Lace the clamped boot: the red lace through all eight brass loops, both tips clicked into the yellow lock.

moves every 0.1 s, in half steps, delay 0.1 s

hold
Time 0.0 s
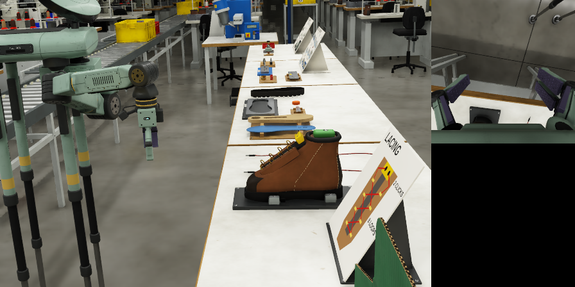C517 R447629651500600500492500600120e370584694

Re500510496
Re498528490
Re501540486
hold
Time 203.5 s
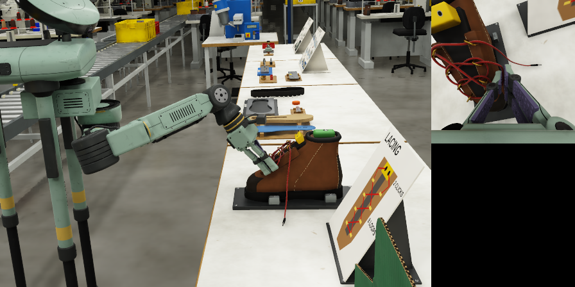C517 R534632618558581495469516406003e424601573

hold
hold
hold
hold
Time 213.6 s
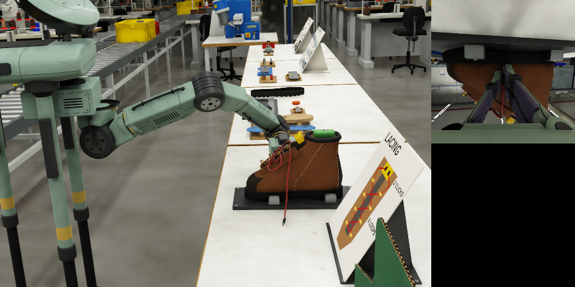C517 R552647647504529404600501504006e493584652

hold
hold
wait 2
R500498506
R499496514
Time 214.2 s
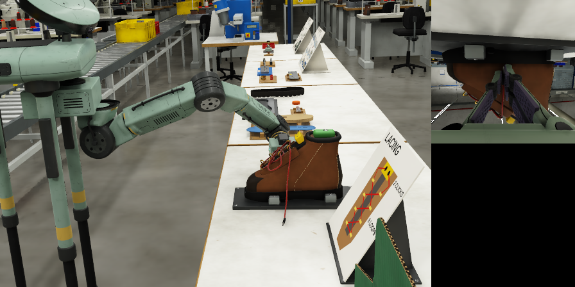C517 R552647647504529404600501504005e493584652

R499498526512500500500
R497500534528500501500
R494504542550498502500
R492510548568498505500
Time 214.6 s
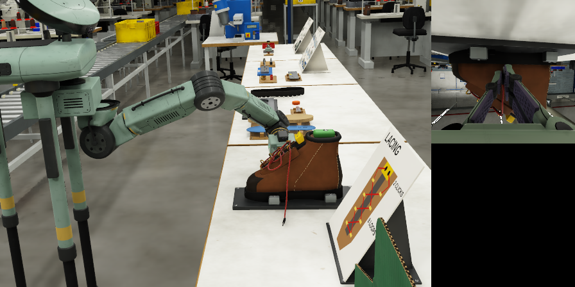C517 R552646652504537407600501504005e492582652

R492514552576498507500
R492516552580498505500e473500409
R492516552580496505500e476520399
R492516550576496505500e480548397
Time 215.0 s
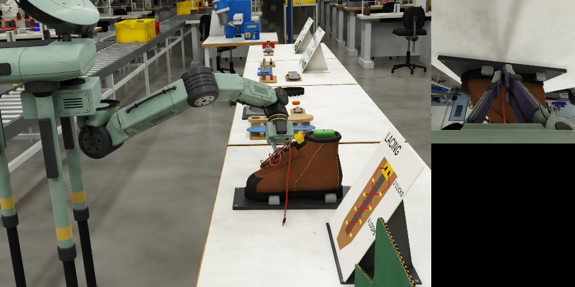C517 R550649663503578438600502507005e487578638

R494516552574496503500e482558405
R494516546566498503500
R494516540556498502500
R495516530542498502500
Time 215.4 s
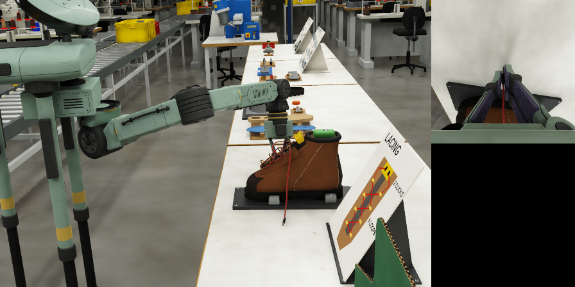C517 R548652673501599484599501511005e484588619

R497516514526498501500
R498516498512500500500
R499516486504500500500
R499516482502500500500
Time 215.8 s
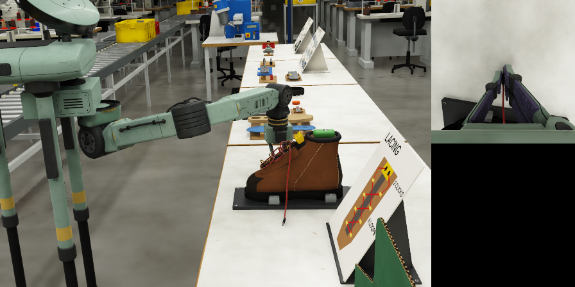C517 R547655676500600505599500512005e482594612

R499514484
R498512488
hold
hold
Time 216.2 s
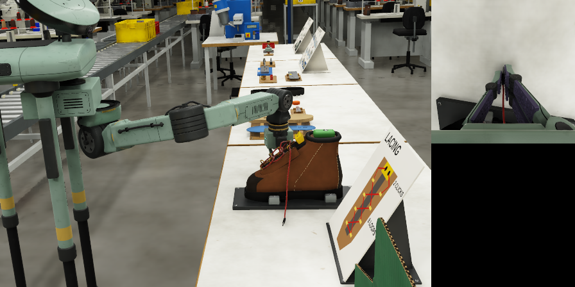C517 R547658673500600506599500512005e480596609

hold
R500500500500500500512
hold
hold
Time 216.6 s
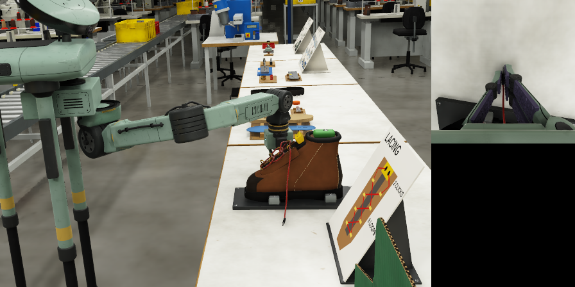C517 R547658673500600506599500512007e480596609

hold
hold
hold
R500496496500500500516
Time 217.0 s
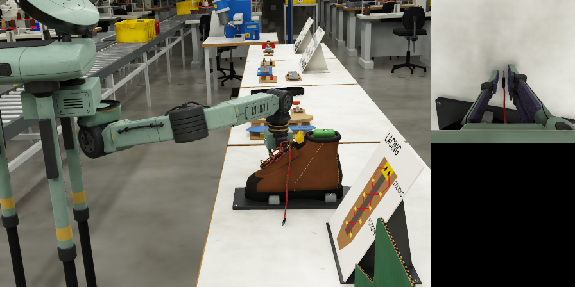C517 R547658673500600506599500512018e480596609

R500492490
R501490478496500500500
R503492464494500500500
R504498458494500500500
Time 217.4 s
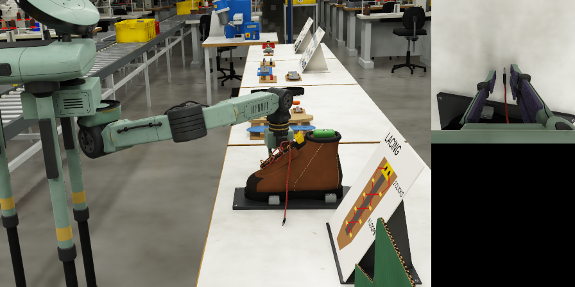C517 R547656670500600504599500512032e479595608

R504500460494500500500
R503500474
hold
R500502496498500500500
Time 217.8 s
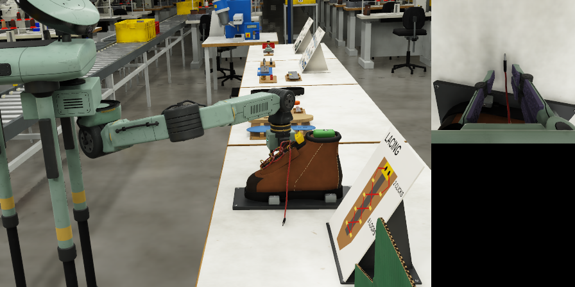C517 R548656663500600501599500512034e477595606

hold
R500500500
hold
hold
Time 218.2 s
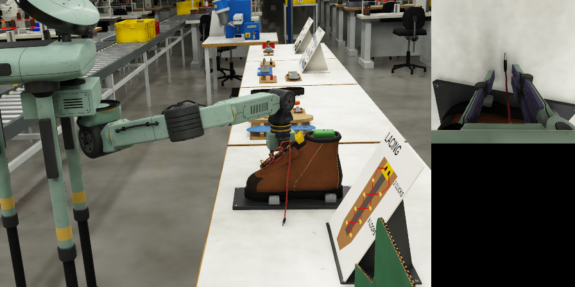C517 R548656663500600500599500512034e477594606

hold
hold
hold
hold
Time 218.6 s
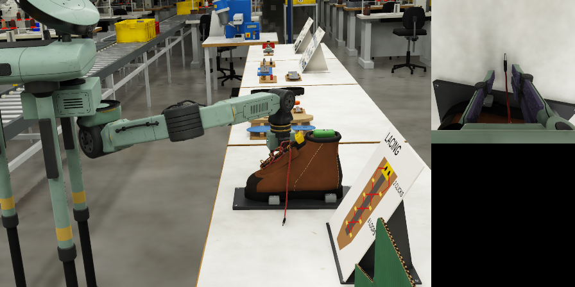C517 R548656663500600500599500512034e477594606

hold
hold
hold
hold
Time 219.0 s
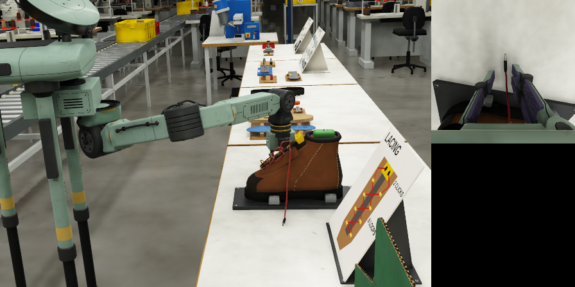C517 R548656663500600500599500512034e477594606

hold
hold
hold
hold
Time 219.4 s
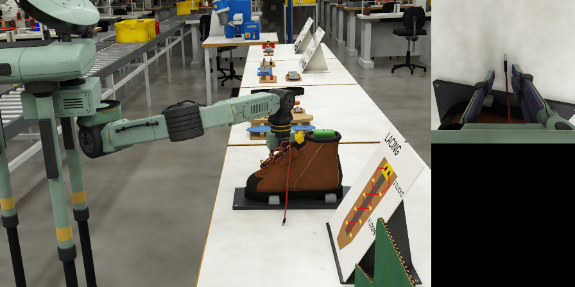C517 R548656663500600500599500512034e477594606

hold
hold
hold
hold
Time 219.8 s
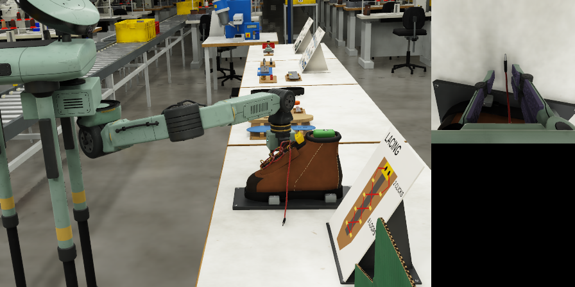C517 R548656663500600500599500512034e477594606

R500500500498500500482
R504506502492496498500
R508512506486494497500
R506514506488494500500
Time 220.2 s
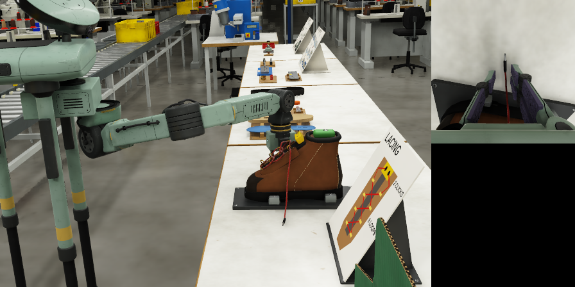C517 R548657663501600496599500514027e478594607

R504512502492498500500
hold
R500502500
hold
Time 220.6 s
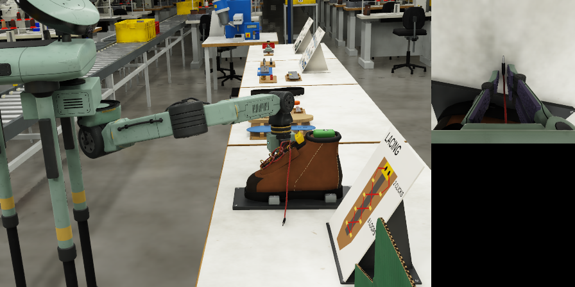C517 R549659663501600491599500515016e480594610

R500502500500500500484
hold
hold
hold
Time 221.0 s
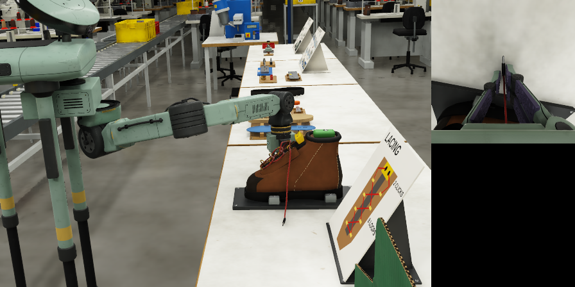C517 R549659663501600491599500515006e480594610

hold
hold
hold
hold
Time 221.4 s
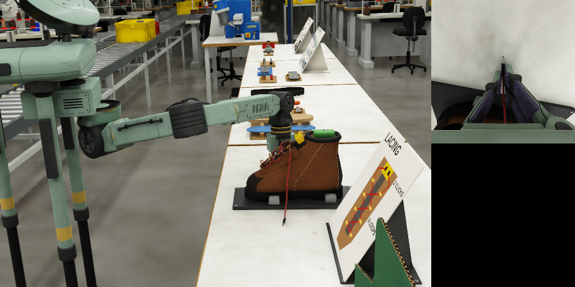C517 R549659663501600491599500515005e480594610

hold
hold
R496478500504512500500
R492452498508526500500
R486420495510546498500
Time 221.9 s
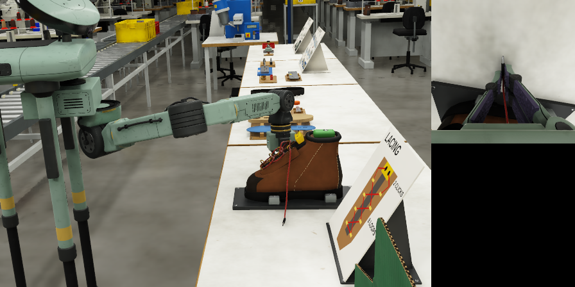C517 R548655663501600494600500507005e479592609

R482398491512562498500
R480392487508568500500e472462489
R479396481504572500500e478468493
R479406477502574502500
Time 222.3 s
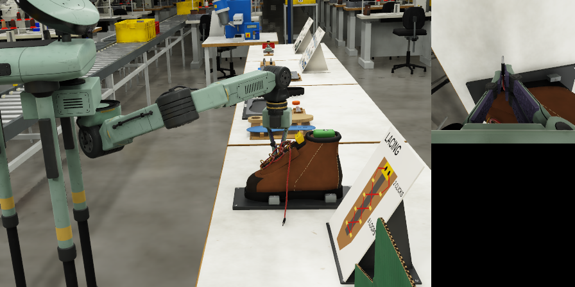C517 R545636661501600500594499466005e474585607

R479414473502574502500e474466495
R479420469500574500500e478476493
R481430465498574500500
R483440461500574502500
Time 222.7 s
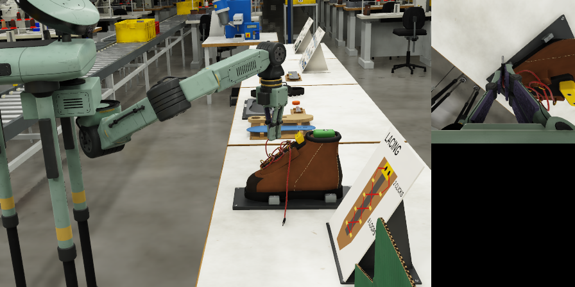C517 R541618655501600500564500423005e469578605

R484444459502574502500e478482491
R484452457504572504500e482496487
R488460457510568506500
R490466456524562511500
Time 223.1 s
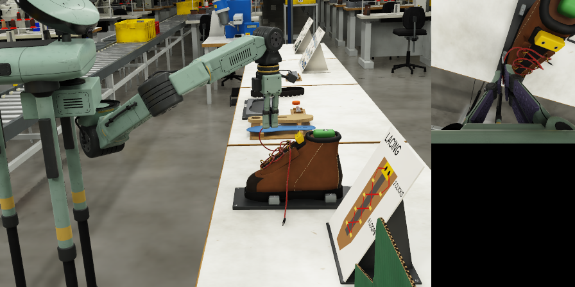C517 R537607647499600502516503401005e464574603

R490470456537556515500
R492478458549546518500
R495482462557538518500
R499488466563534516500e484552457
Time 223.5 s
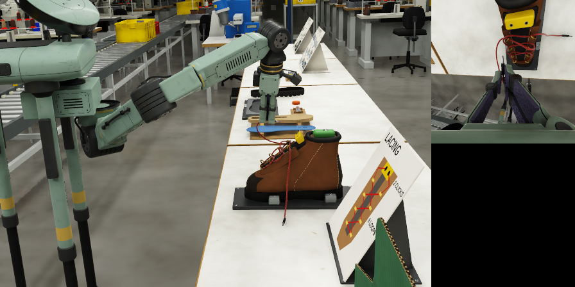C517 R536601638494594532476530408005e459577598

R501492470563532516500e480556459
R503494470565532516500
R505496472565532516500
R509500476563532516500
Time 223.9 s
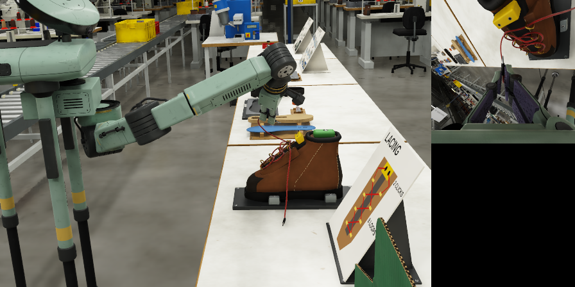C517 R536599631495569572451562438005e456589589

R511502480563532516500
R513504484565532516500
R515504487565532516500e455612468
R516506493563532514500
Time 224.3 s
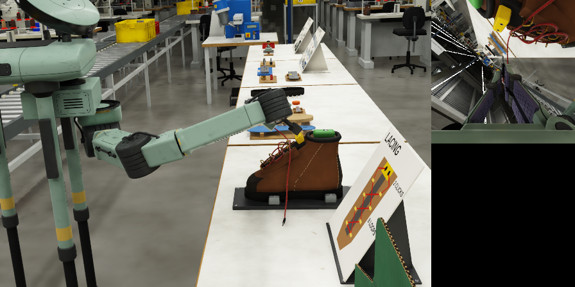C517 R539599627509530595433572484005e449607580

R518508499563532514500
R522512507558528514500
R527514515548522512500
R529518519528514507500
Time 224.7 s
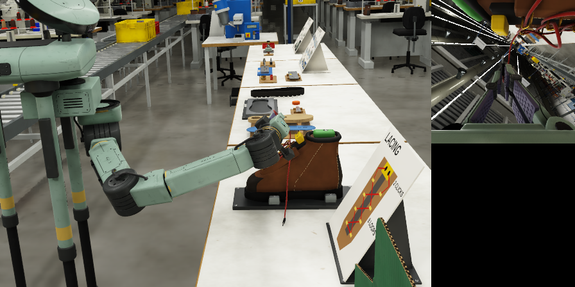C517 R543601628528490595426561528005e440631577

R527522517512508502500
R519518515
R514512511
hold
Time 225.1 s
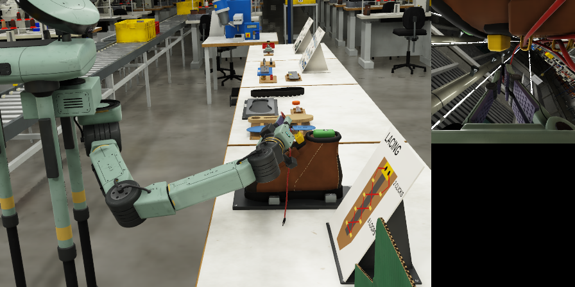C517 R548605631533482592426556538005e440639579

hold
hold
R502504500502500506500
R504508500504498508500
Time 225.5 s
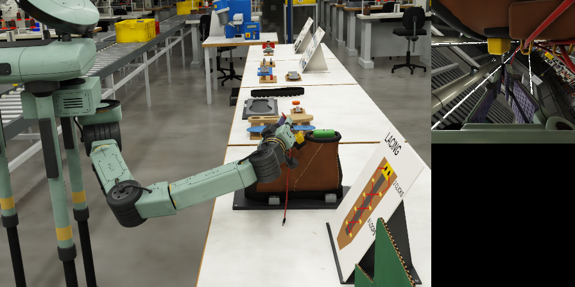C517 R548605631534482593426556538005e441639579

R506508498504498506500
R506508498
R506508498
R504508500
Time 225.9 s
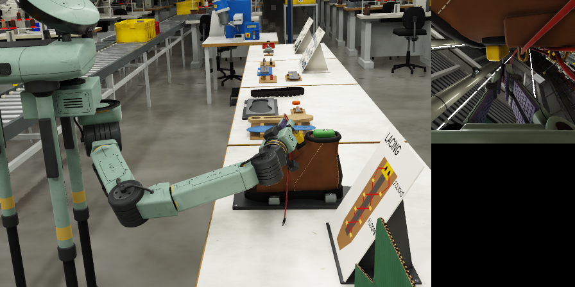C517 R550607631533482592424552538005e441640579

R506510500
R506510500
hold
hold
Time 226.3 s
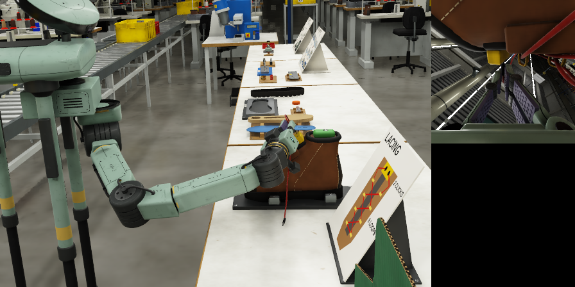C517 R551608631533481592424553538005e442640580

hold
R504508500
R508514500
R510516500
R514520501
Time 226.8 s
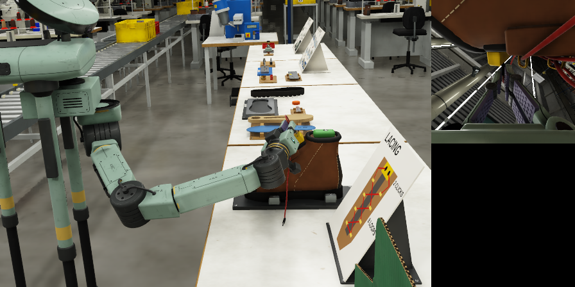C517 R551608631533481592424553538005e443641580

R514522501
R514522499
R512520498
hold
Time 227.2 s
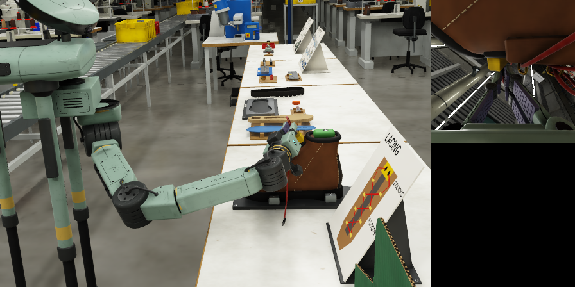C517 R552610631532480593424553538005e444641581

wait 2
R504510500
R502504500
R498500500
R496498500
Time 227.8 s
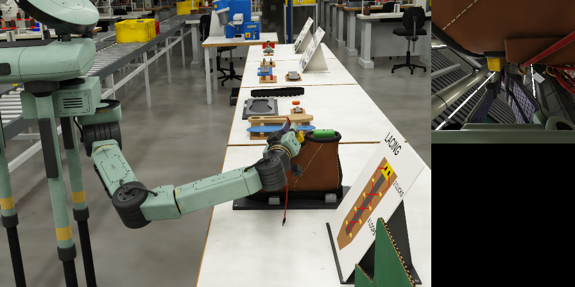C517 R552610631533481592424553538005e443641581

hold
hold
R498500500
R498500500500498500510
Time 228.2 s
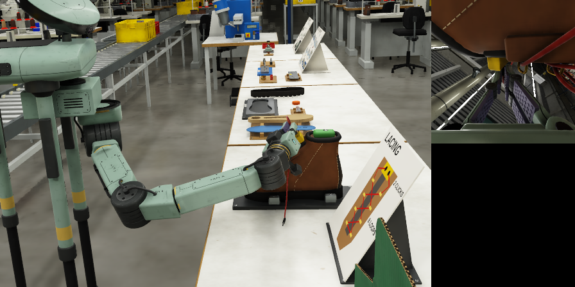C517 R552610631534482592424553538005e443641580

hold
R500500498
hold
hold
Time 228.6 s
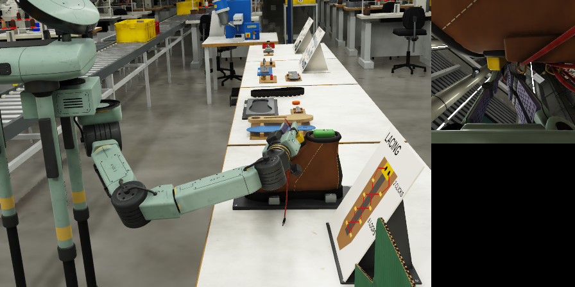C517 R551610631533482593424553538016e443641580

R496500496
R492500488
R487500477
R483500469498502502500
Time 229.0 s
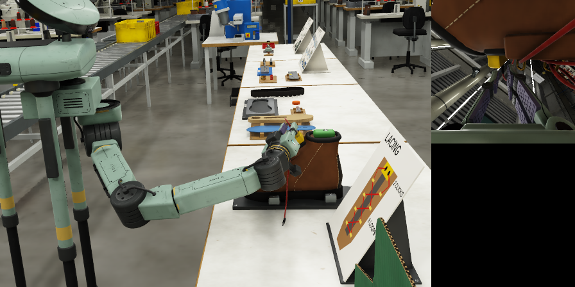C517 R551610629533482593424553538016e442641580

R477500461488502508500
R474500455477502513500
R472500449463506521500
R474504449451508528500
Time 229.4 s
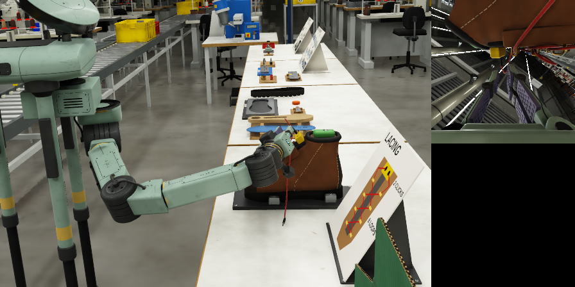C517 R546610621536494593421552533016e438635577

R478510453445510536500
R489518464445514538500
R497522470442516540500
R499524476444516540500
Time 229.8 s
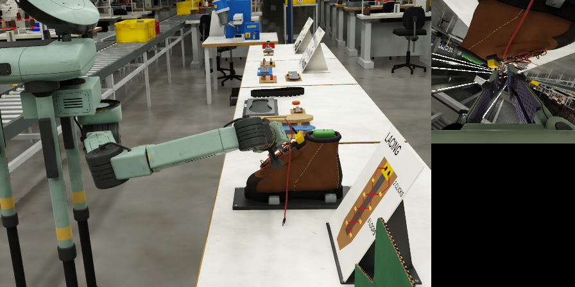C517 R542613611539545580411539521016e431604574

R501526478446516540500
R503528476444518540518e527396539
R501532476445516538500e537434535
R501542476447516538500e547470528
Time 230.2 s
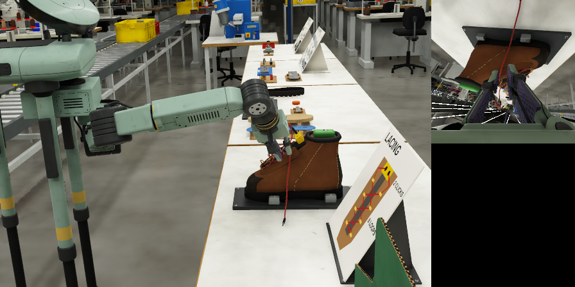C517 R543618606531578555405524520018e434588579

R503568476449516536500e553496520
R503592476451514534500e557512516
R503610480453512532500e557522516
R503612484459510528500e555520518
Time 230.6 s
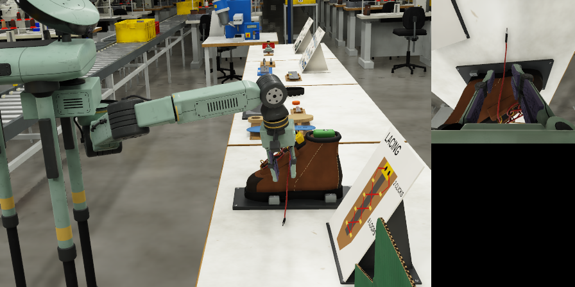C517 R543633601512597519403508524034e444585584

R502602490471506521500
R500586494481504513500
R500560498
R500536500
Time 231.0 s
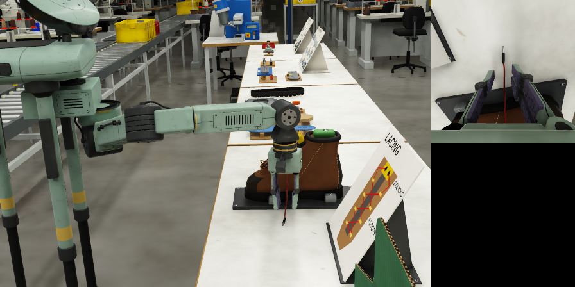C517 R543653599500600500404500528034e453589587

R500516500
hold
hold
hold
R496504494500496500482
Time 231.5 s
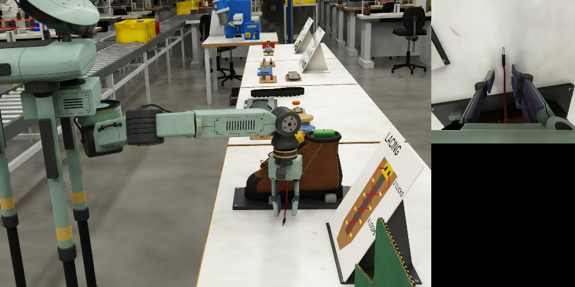C517 R543656599500600500404500528034e454591587

R494508488500494500500
R493514486500494500500
R494516490500496500500
R498514494
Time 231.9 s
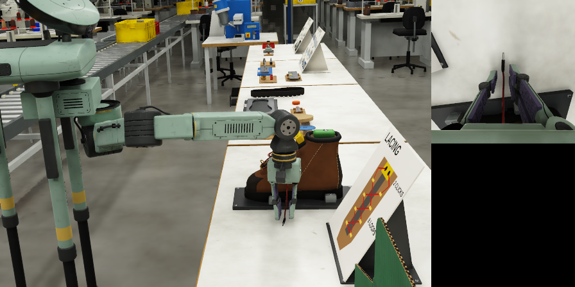C517 R542658597500600500403500525020e453592586

R500508498
R500504500
R500502500500500500492
R500502500500500500484
hold
